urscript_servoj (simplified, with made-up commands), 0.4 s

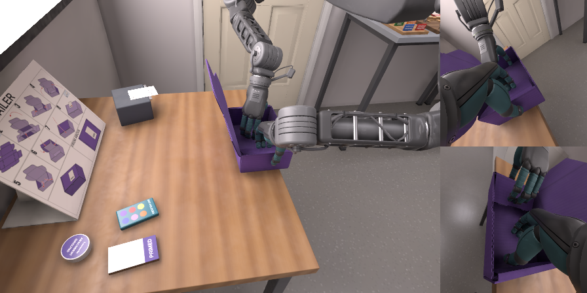R joints 54 14 -91 96 33 -59 42, 404 120 751, -7 -7 -100, 65 75 -10, 53, tips 15 14 124, 21 82 125, 4 81 125, -13 80 122. L joints 14 44 -21 96 86 -87 -82, 429 260 780, -1 -7 -100, 20 98 -7, 48, tips 15 -17 125, 21 -78 125, 4 -81 126, -12 -77 121. Torso joints 327. Base. Camera 742 674 1275, -26 -67 -69, -94 34 2
right: servoj([0.9373, 0.2487, -1.5957, 1.6763, 0.5839, -1.0292, 0.7321])
right: rq_move(115)
right: set_thumb([0.015, 0.014, 0.124])
right: set_index([0.021, 0.082, 0.125])
right: set_middle([0.004, 0.081, 0.125])
right: set_ring([-0.013, 0.080, 0.122])
left: servoj([0.2379, 0.7647, -0.3650, 1.6674, 1.5014, -1.5222, -1.4377])
left: rq_move(128)
left: set_thumb([0.015, -0.017, 0.125])
left: set_index([0.021, -0.078, 0.125])
left: set_middle([0.004, -0.081, 0.126])
left: set_ring([-0.012, -0.077, 0.121])
set_torso([0.327])
set_base([0.000, 0.000, 0.0000])

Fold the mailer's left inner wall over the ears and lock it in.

right: servoj([0.9340, 0.2432, -1.6063, 1.6641, 0.5957, -1.0434, 0.7260])
right: rq_move(118)
right: set_index([0.022, 0.079, 0.126])
right: set_middle([0.004, 0.080, 0.126])
right: set_ring([-0.013, 0.081, 0.122])
left: servoj([0.2402, 0.7631, -0.3958, 1.6222, 1.4438, -1.5007, -1.4768])
left: rq_move(141)
left: set_thumb([0.015, -0.023, 0.125])
left: set_index([0.021, -0.080, 0.125])
left: set_ring([-0.012, -0.073, 0.121])
set_base([0.000, 0.000, -0.0002])
